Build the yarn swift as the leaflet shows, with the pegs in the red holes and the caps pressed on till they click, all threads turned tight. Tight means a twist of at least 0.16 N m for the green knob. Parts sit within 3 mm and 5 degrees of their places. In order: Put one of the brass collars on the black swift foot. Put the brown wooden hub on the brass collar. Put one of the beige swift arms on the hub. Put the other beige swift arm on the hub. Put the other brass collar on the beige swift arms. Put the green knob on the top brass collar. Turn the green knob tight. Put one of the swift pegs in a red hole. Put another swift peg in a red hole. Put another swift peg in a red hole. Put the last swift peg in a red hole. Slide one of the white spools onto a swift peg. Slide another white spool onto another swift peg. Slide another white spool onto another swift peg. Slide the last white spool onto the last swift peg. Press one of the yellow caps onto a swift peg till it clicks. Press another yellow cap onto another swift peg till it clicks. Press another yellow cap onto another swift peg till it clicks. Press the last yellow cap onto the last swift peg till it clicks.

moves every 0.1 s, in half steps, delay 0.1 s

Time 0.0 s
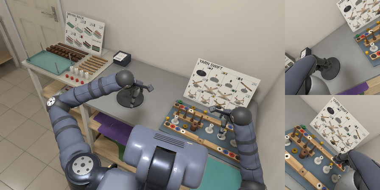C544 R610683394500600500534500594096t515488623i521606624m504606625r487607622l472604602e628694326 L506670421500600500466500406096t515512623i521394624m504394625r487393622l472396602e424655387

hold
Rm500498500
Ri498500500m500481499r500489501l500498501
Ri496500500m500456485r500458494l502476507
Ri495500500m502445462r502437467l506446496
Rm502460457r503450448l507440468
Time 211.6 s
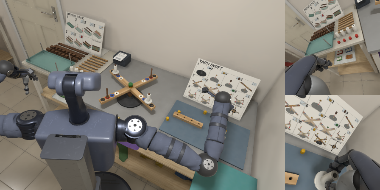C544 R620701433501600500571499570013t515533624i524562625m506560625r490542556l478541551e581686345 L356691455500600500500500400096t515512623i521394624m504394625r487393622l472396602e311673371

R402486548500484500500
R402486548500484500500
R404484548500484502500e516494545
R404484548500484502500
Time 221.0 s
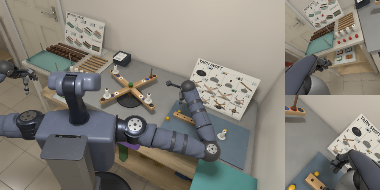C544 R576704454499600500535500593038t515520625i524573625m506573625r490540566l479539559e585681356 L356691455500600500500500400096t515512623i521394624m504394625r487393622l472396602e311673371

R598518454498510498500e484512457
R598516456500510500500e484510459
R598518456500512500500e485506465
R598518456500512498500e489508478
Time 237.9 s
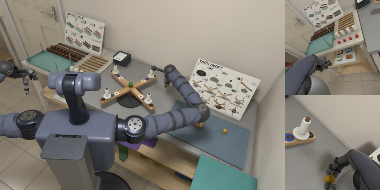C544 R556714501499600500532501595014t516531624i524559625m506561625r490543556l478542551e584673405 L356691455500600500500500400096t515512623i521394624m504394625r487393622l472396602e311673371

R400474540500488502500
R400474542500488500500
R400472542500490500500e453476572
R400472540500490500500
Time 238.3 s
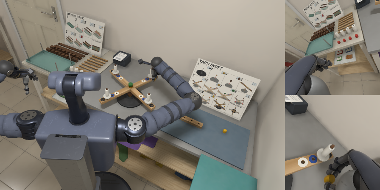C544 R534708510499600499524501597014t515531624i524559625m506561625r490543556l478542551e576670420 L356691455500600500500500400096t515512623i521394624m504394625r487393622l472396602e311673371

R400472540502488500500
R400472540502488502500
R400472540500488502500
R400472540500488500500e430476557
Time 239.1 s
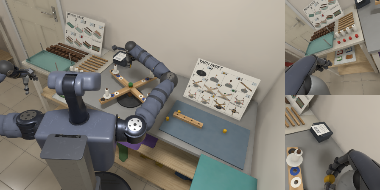C544 R488695529498600499505501600014t515531624i524559625m506561625r490543556l478542551e547661448 L356691455500600500500500400096t515512623i521394624m504394625r487393622l472396602e311673371

R409480537500488502500t501518494i498491497m500491496
R419484533502490500500t501519494
R441494524502494500500
R463504515
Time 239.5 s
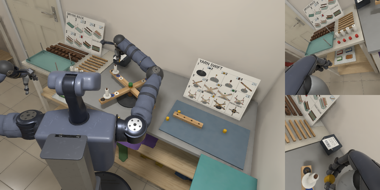C544 R469691536498600499496501600014t515531624i523559625m506561625r490543556l478542551e529659455 L356691455500600500500500400096t515512623i521394624m504394625r487393622l472396602e311673371

R486504507t501516495i499493497m500492497
R498502502t500513496i499494498m500493497
hold
hold
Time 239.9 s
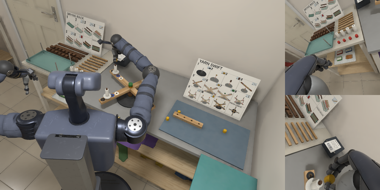C544 R466692538498600499496501600014t515531624i524559625m506561625r490543556l478542551e523659457 L356691455500600500500500400096t515512623i521394624m504394625r487393622l472396602e311673371

R496512498502500498500
R492524494504500498500
R492526494
R496518496502500500500
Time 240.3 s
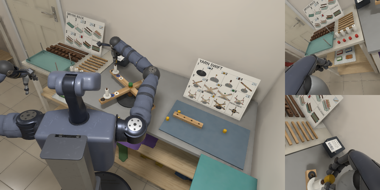C544 R464696537499600501496499600014t515531624i524559625m506561625r490543556l478542551e524660457 L356691455500600500500500400096t515512623i521394624m504394625r487393622l472396602e311673371

R500514498
R502512500
R502512502
R502510504
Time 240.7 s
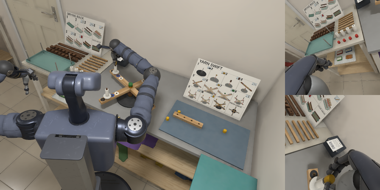C544 R464698537499600501496499600014t515531624i524559625m506561625r490543556l478542551e525662457 L356691455500600500500500400096t515512623i521394624m504394625r487393622l472396602e311673371

R502512502
R500514500
R500512502498500498500
R498510504496500496500
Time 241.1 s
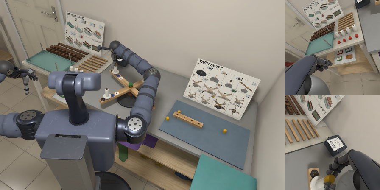C544 R465701537499600501496499600014t515531624i524559625m506561625r490543556l478542551e525664457 L356691455500600500500500400096t515512623i521394624m504394625r487393622l472396602e311673371

hold
hold
hold
hold
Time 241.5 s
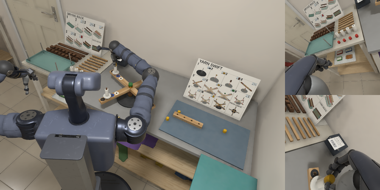C544 R464702538500600500496500600014t515531624i524559625m506561625r490543556l478542551e523664458 L356691455500600500500500400096t515512623i521394624m504394625r487393622l472396602e311673371

R498502500t501519494i498491497m500490496
R496508502498500498500t501520493i498490496e490494502
R496512504496500496500t501521493m500489495
R498510506496500496500
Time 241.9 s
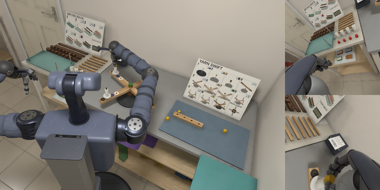C544 R464703538502600499496501600014t515531624i523559625m506561625r490543556l478542551e523664458 L356691455500600500500500400096t515512623i521394624m504394625r487393622l472396602e311673371

R498510504496500498500
R498512504496500498500t502524491i498489496m499488495
R498516504496500498500t503527489i498488495m499487494
R498518502t503529488i498486495m499485493
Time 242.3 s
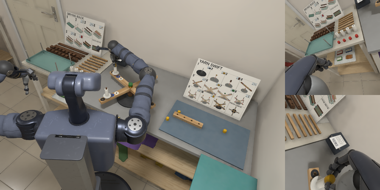C544 R463704539503600496496504600013t515531624i523559625m506561625r490543556l478542551e519664458 L356691455500600500500500400096t515512623i521394624m504394625r487393622l472396602e311673371

R500520500
R502522500
R502524500i497486494
R502528500
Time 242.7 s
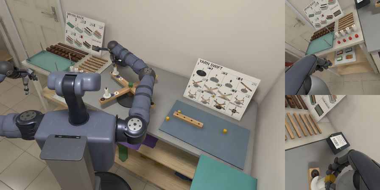C544 R463705539504600496496504600012t515532624i524558625m505561625r490543556l478542551e519664459 L356691455500600500500500400096t515512623i521394624m504394625r487393622l472396602e311673371

R502528502
R502526502
R500504502498500500500
hold
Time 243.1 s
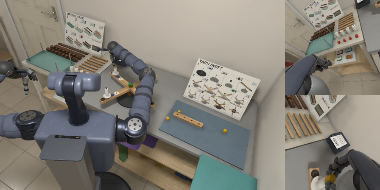C544 R463706538504600496496504600012t515532624i524558625m505560625r490543556l478542551e519665459 L356691454500600500500500400096t515512623i521394624m504394625r487393622l472396602e311673371

hold
hold
R502508500
hold
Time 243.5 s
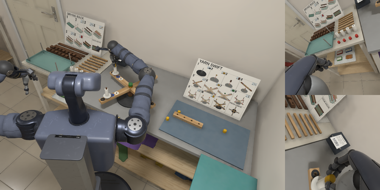C544 R463705539504600496496504600012t515532624i524558625m505561625r490543556l478542551e519664459 L356691455500600500500500400096t515512623i521394624m504394625r487393622l472396602e311673371

R502506502
R504500500
R508494496504500502500t502518494i498492497m501491496
R508490494506500504500t500503499i500499499m500498499
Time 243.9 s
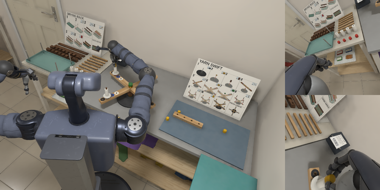C544 R463705539504600496496504600012t515532624i524558625m505561625r490543556l478542551e519664458 L356691455500600500500500400096t515512623i521394624m504394625r487393622l472396602e311673371

R508488494506500506500t500499500i500501500m500501500
R504488494506500506500t500498500i500502500m499502500
R504492496t500497500i500503500m500503500
R502496498t500495500i500507500m500506500r500499501l500499501
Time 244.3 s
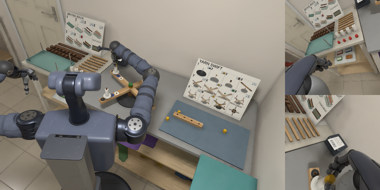C544 R465702538500600501496499600018t515529624i524561625m505563625r490543556l478542551e524664457 L356691455500600500500500400096t515512623i521394624m504394625r487393622l472396602e311673371

Rt500492500i500510500m501509500r500499502
Rt500494500m501507500r500498506l500499504
Rr500499504
R500494500r500499506l501499506
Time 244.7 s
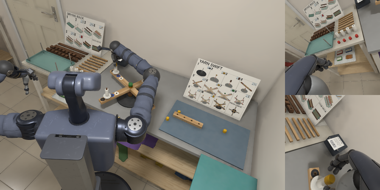C544 R465702538500600501496499600034t515522624i524571625m506572625r490541560l478540553e525664457 L356691455500600500500500400096t515512623i521394624m504394625r487393622l472396602e311673371

R500482498r500499505
R506468492t500499500i500502500m500501500l501499504
R521454481500502500500
R541456466500504500500r500500501
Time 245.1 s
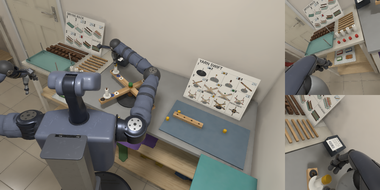C544 R465698537500600501496499600036t515521624i524572625m506572625r490540565l479539559e525662457 L356691455500600500500500400096t515512623i521394624m504394625r487393622l472396602e311673371

R562474446500506500500e577482469
R579494433500506500500e596494460
R585506427500506500500e600504452
R585512425498506500500e594510448
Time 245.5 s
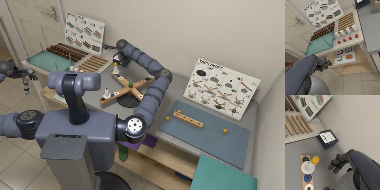C544 R480693524500600502500498600037t515521624i524573625m506573625r490540566l479539559e540659451 L356691455500600500500500400096t515512623i521394624m504394625r487393622l472396602e311673371

R583512425498506500500e588508441
R583512425498506500500
R583512425498508500500
R583512425498508500500
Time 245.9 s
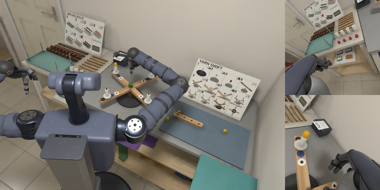C544 R496695510500600502505498600037t515521624i524573625m506573625r490540566l479539559e560661438 L356691455500600500500500400096t515512623i521394624m504394625r487393622l472396602e311673371

R583512427498506500500
R585512427498506500500
R585512425496506500500
R583512425498506500500
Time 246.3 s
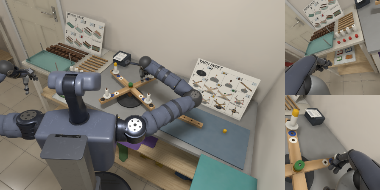C544 R516697492500600502511498599037t515521624i524573625m506573625r490540566l479539559e575665421 L356691455500600500500500400096t515512623i521394624m504394625r487393622l472396602e311673371

R583510427498506498500
R583512427498506500500
R583512427498506500500
R581518427498508500500
